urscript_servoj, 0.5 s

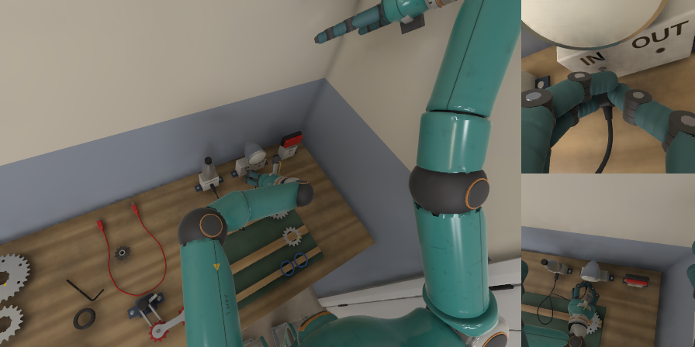R joints 162 13 93 41 -73 -103 59, 647 -156 528, 60 29 -75, 36 -93 -8, 126, tips 0 -75 146, 12 74 147, -12 74 147. L joints 123 25 -97 86 -128 87 -7, 630 -19 42, 72 25 -65, -4 -92 -40, 0, tips 0 8 144, 12 -1 142, -12 -13 147. Torso joints 380. Camera 258 215 771, 43 -31 -85, -35 -92 16
servoj([2.8285, 0.2322, 1.6176, 0.7134, -1.2819, -1.7895, 1.0246]) # right
rq_move(0) # right
set_thumb([0.000, -0.075, 0.146]) # right
set_index([0.012, 0.074, 0.147]) # right
set_middle([-0.012, 0.074, 0.147]) # right
servoj([2.1522, 0.4432, -1.6919, 1.5096, -2.2369, 1.5152, -0.1216]) # left
rq_move(255) # left
set_thumb([0.000, 0.008, 0.144]) # left
set_index([0.012, -0.001, 0.142]) # left
set_middle([-0.012, -0.013, 0.147]) # left
set_torso([0.380])

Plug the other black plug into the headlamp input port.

servoj([2.8270, 0.2347, 1.6183, 0.7071, -1.2812, -1.7876, 1.0278]) # right
servoj([2.1446, 0.4419, -1.6947, 1.4554, -2.2413, 1.4799, -0.1597]) # left
set_thumb([0.000, -0.008, 0.135]) # left
set_index([0.012, 0.005, 0.139]) # left
set_middle([-0.012, 0.010, 0.135]) # left
